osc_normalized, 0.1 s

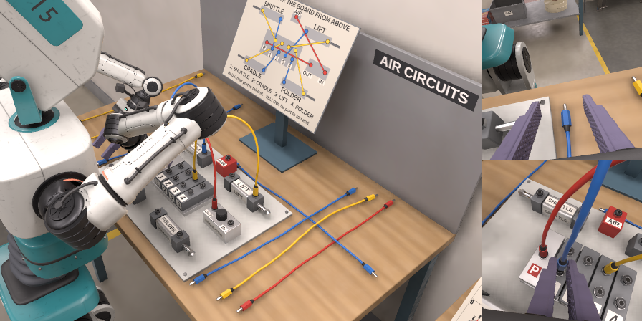R 389 78 106, 55 23 -80, 39 -92 0, 14. L 279 306 47, -78 1 -63, 2 100 0, 62. Base. Camera -70 -924 1000, 45 62 -64, 81 -59 0

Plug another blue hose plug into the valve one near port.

[0.000, 0.001, -0.020, 0.000, 0.000, 0.000, 1.00, 0.000, 0.000, 0.000, 0.000, 0.000, 0.000, 0.04, 0.000, 0.000, 0.000]
